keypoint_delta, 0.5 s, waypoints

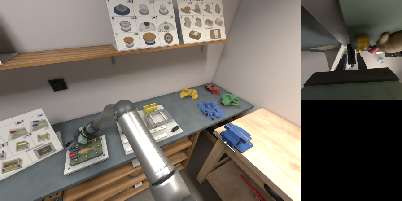R -517 678 431, -81 47 -36, 41 0 -91, 30. Base. Camera 1604, 0 60 80, 100 0 0

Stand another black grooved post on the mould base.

R518457505497496503507506495 B500500500
